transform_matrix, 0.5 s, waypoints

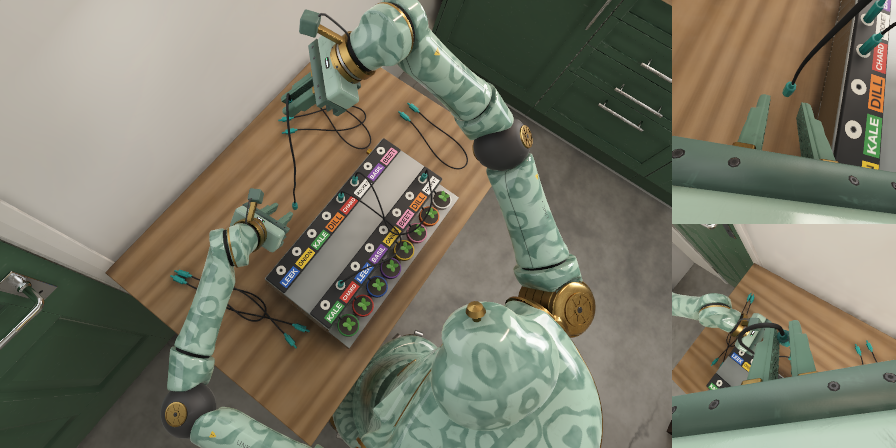R 642 -53 418, 36 60 -71, 85 -52 -1, 12. L 609 21 96, 23 -68 -70, -95 -32 0, 30. Base. Camera 291 176 1030, 22 -24 -95, -63 -77 5
right matrix: 0.375 0.854 0.361 0.642 0.606 -0.521 0.601 -0.053 0.701 -0.006 -0.713 0.418; gripper: 0.012
left matrix: 0.229 -0.947 0.227 0.609 -0.661 -0.322 -0.678 0.021 0.714 0.005 -0.700 0.096; gripper: 0.030
base: 0.000 0.000 0.000

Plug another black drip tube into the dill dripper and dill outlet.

right matrix: 0.374 0.853 0.364 0.642 0.611 -0.522 0.595 -0.053 0.697 0.000 -0.717 0.419; gripper: 0.000
left matrix: 0.229 -0.947 0.226 0.610 -0.662 -0.321 -0.678 0.021 0.714 0.005 -0.700 0.098
base: 0.000 0.000 -0.001
